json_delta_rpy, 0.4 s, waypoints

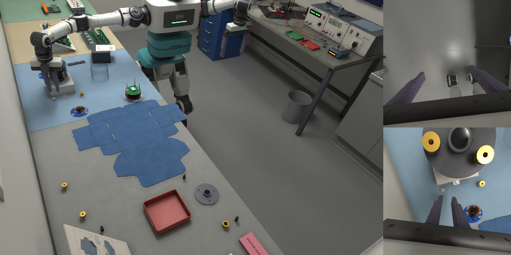R 280 -760 84, 0 1 -100, 37 93 0, 25. L 490 155 235, 0 0 -100, 0 -100 0, 128. Base. Camera 1548 -826 948, -59 44 -68, 50 86 11

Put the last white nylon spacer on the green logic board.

{"right": {"position": {"x": -13.6, "y": -13.5, "z": -38.4}, "rotation": {"roll": -0.4, "pitch": -0.3, "yaw": -6.2}}, "left": {"position": {"x": 0.1, "y": -0.1, "z": -0.1}}}
